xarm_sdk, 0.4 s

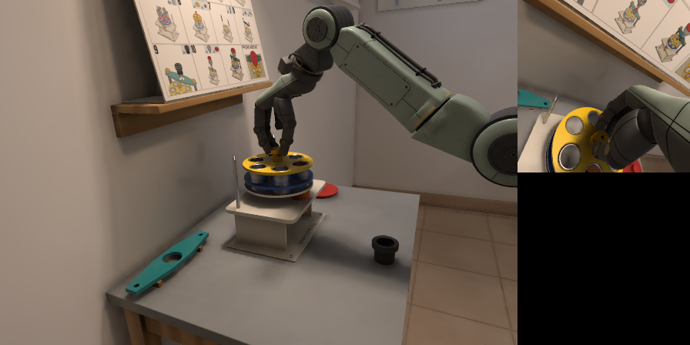R 583 -278 208, 0 0 -100, 76 -65 0, 18, tips 20 37 148, 31 73 149, 7 74 149, -13 49 75. Camera 500 439 397, 16 -93 -32, -99 -15 -6
arm.set_servo_cartesian([582.5, -278.1, 208.0, -180.0, -0.1, 49.4])
arm.set_gripper_position(133)
arm.move_thumb(20.2, 36.7, 148.1)
arm.move_index(30.5, 73.2, 149.0)
arm.move_middle(7.5, 74.3, 148.7)
arm.move_ring(-13.4, 48.6, 75.2)

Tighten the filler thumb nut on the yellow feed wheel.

arm.set_servo_cartesian([584.4, -276.3, 208.1, -180.0, -0.2, 30.3])
arm.set_gripper_position(16)
arm.move_thumb(23.1, 69.5, 135.4)
arm.move_index(28.4, 59.3, 144.0)
arm.move_middle(7.3, 60.1, 142.9)
arm.move_ring(-13.4, 49.9, 70.5)
